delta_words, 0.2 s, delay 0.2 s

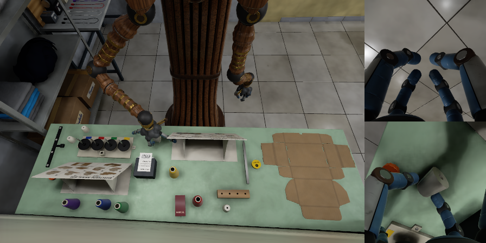R -246 1190 502, 0 100 0, -23 0 -97, 40, tips 0 -30 179, 143 0 161, 0 30 179, -146 0 158. L 487 1550 1059, 0 100 0, -100 0 6, 30, tips 0 24 178, 25 0 179, 0 -25 179, -25 0 179. Base. Camera 1975, -4 89 46, 100 5 0

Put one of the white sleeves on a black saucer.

R close 14t500506500i503500497m500491499r500500499 L right 0 open 1t500501500i500500500r500500500 B500500500
